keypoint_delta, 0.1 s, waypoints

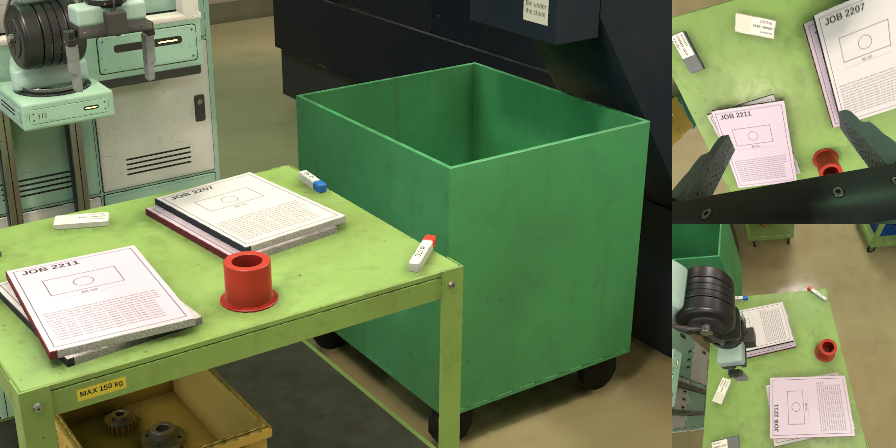R -366 468 1743, 0 100 0, 86 0 51, 110. Camera 1645, -1 39 92, 100 2 0

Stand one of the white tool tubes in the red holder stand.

R540514501535499520466499478
